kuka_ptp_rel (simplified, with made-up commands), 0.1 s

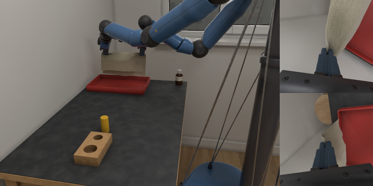R joints -29 30 93 -32 -110 -11, 598 -54 190, 36 -37 -86, -34 80 -49, 3. L joints -7 51 49 24 -67 33, 806 38 188, 48 -43 -76, -31 73 -61, 3. Torso joints 677. Base. Camera -223 1117 531, 54 -75 -39, -82 -58 -2

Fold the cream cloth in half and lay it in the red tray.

R: PTP_REL {A1 0.02, A2 0.02, A3 -0.05, A4 0.02, A5 0.03, A6 0.00}
R: GRIP(1.0)
L: PTP_REL {A1 0.00, A2 0.06, A3 -0.14, A4 0.01, A5 0.06, A6 -0.03}
L: GRIP(5.4)
